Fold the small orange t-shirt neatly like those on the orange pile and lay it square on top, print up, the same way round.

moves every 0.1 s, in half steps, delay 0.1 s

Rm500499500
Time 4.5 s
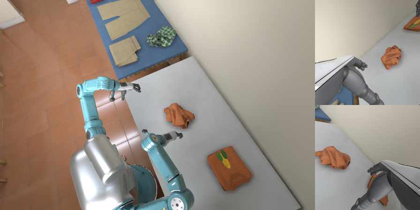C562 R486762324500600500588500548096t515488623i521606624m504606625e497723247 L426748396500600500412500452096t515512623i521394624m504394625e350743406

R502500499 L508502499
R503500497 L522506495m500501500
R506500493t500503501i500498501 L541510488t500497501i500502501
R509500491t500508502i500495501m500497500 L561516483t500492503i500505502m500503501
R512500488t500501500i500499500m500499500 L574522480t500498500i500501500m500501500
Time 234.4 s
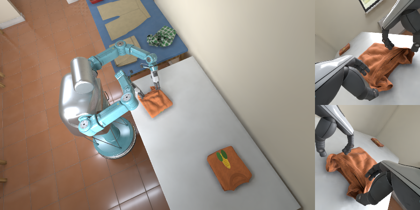C562 R424816437513599504568494427056t515511624i521582625m504582625e423754388 L456816455493599490465507593055t514488624i521418625m504418625e392770519

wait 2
R500502500i500501500m500501500 L500504500t501501500i500499500m500499500
R498506501t500499500i500502500m500502500 L500506500t501502500m500498500
R498510501 L500510500i500499500
R499512503499500498500t500498500i500502500 L500512500t500502500i500498500m500498500
R499514503 L498516501
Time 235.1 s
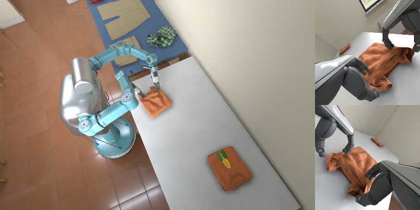C562 R424817437513599504568494427059t515510624i521584625m504584625e423755388 L456817455493599490464507593059t515490624i521417625m504416625e392771519

R497516503t500498500m501502500e499522503 L498516501t500502500i500498500
R497516503i500501500 L498516501m500499500
R498514501 L499514498
R498512501 L500510500
R500508500 L500506500
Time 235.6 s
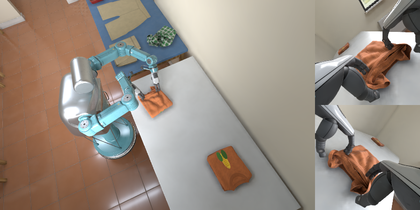C562 R424821437514599503568493427062t515508624i521585625m504586625e422759389 L455821455493599490465507593062t515492624i522415625m504415625e392773519

R500504500 L500504500
hold
hold
hold
R500502500 L500502500
R501504502 L498504501
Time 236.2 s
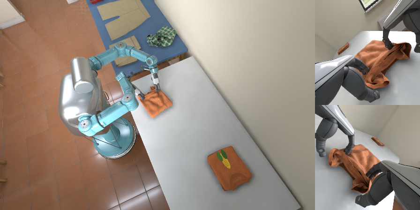C562 R424822437514599503568493427063t515508624i521585625m505586625e422759390 L455822455493599490464507593063t515492624i522415625m504414625e392773519

R501506502e502514499 L498508501
R500508500 L500508500
R500508500 L500508500
R500508500 L500508500
R500508500 L498510501
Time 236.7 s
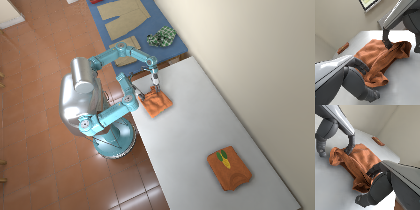C562 R424824438514599503568493427063t515508624i521585625m505586625e422762390 L455824455493599490464507593063t515492624i522415625m504414625e392774519

R500508500m499500500 L500510500e500496500
R500500500 L500500500m500499500
Le500504500
Lm501499501
hold
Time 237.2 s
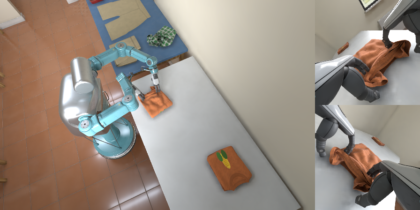C562 R424824438514599503568493427063t515508624i521585625m504586625e422762390 L455824455493599490464507593063t515492624i522415625m504414625e392774519

hold
hold
hold
Rm500500501 Lm500499500
hold
hold
hold
Lm499500500
hold
hold
Rm501500500
hold
hold
hold
Rm500500499
hold
Rm499500500 Lm501499501
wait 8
Lm500500499
hold
hold
hold
Lm499500501
hold
R500502500 L500502500
R500504500 L500504500
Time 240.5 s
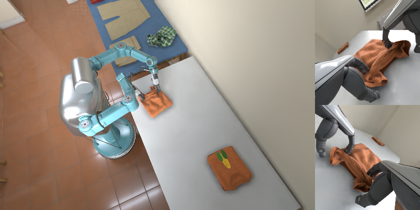C562 R424824438514599503568493427063t515508624i521585625m504586625e422762390 L455824455493599490464507593063t515492624i522415625m504414625e392775519

R500506500 L500506500
R503508501 L500506500
Rm500500501 L500506500
R500504500t500501500i500499500m500499501 Lt500499500i500501500m501500500
R502504499t500502500i500498500 L502508499t500497500i500503500m501501500
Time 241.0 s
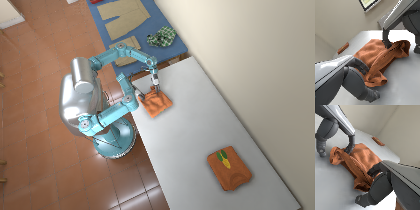C562 R424825438515599503568492427063t515508624i521585625m504586625e422762390 L455824455493599489464507593063t515492624i522415625m504414625e392775519

R504506498500500500500t501509500i500494500m500497500 L501508497500500500500t500491500i499506500m500503500
R505506498497500499500t500504500i500496500m500496500 L500506496497500499500t500499500i500501500m500501500
R505506496t501511499i500492500m500496500 L502506495t500488499i500508500m500504500
R505504496500500500500t500501500i500498500m500498500 L502506495498500501500t500499500i500503500m500502501
R505504496499500498500t500503500i500497500 L502506495498500501500t500498500i500503500m500504501
